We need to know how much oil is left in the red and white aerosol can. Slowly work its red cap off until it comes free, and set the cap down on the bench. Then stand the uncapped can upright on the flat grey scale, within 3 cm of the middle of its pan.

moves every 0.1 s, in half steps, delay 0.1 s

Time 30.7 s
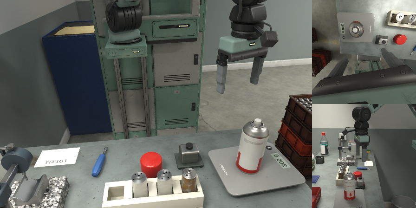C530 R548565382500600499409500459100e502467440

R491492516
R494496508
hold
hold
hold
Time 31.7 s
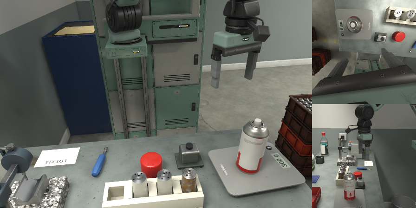C530 R546564384500600500409500459100e500464443

hold
hold
hold
hold
hold
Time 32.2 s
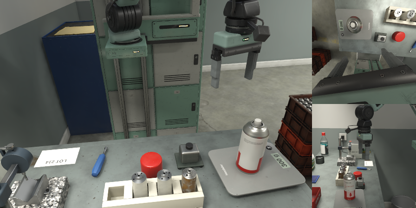C530 R546564384500600500409500459100e500464443

done
